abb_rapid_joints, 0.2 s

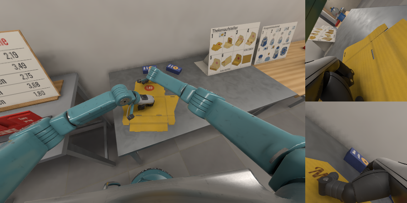R joints 70 0 -63 42 8 -51 61, 731 -70 1, 24 -2 -97, 96 -11 24, 22, tips 70 22 91, 17 74 107, 6 44 74. L joints 61 22 -71 97 48 -55 -6, 499 -19 -1, 19 0 -98, -32 94 -6, 6, tips 15 -20 106, 20 -42 64, 6 -40 64. Torso joints 253. Base. Camera 162 -8 499, 60 -7 -80, -12 -99 0
T_ROB_R: MoveAbsJ [69.9,0.0,-62.6,42.0,7.6,-50.7,61.1], vmax, fine, tool0;
T_ROB_R: g_MoveTo 21.7;
T_ROB_R: Set_thumb [70.5,22.2,90.5];
T_ROB_R: Set_index [16.5,74.0,107.3];
T_ROB_R: Set_middle [6.1,43.7,74.2];
T_ROB_L: MoveAbsJ [60.8,22.3,-70.9,97.0,48.4,-54.7,-6.0], vmax, fine, tool0;
T_ROB_L: g_MoveTo 5.6;
T_ROB_L: Set_thumb [15.0,-20.4,106.0];
T_ROB_L: Set_index [20.3,-42.1,63.9];
T_ROB_L: Set_middle [5.8,-40.0,64.3];
Set_torso [253.2];
Set_base [0.0,0.0,0.0];

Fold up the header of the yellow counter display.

T_ROB_R: MoveAbsJ [69.2,-0.8,-62.8,39.4,6.6,-48.5,61.9], vmax, fine, tool0;
T_ROB_R: g_MoveTo 21.8;
T_ROB_R: Set_thumb [70.2,22.1,89.8];
T_ROB_R: Set_index [16.5,74.2,107.3];
T_ROB_R: Set_middle [6.3,43.7,73.7];
T_ROB_L: MoveAbsJ [59.8,22.5,-71.1,95.7,48.3,-52.7,-6.9], vmax, fine, tool0;
T_ROB_L: g_MoveTo 5.9;
T_ROB_L: Set_thumb [15.8,-19.5,106.7];
T_ROB_L: Set_index [20.2,-41.3,64.0];
T_ROB_L: Set_middle [5.8,-40.0,64.2];
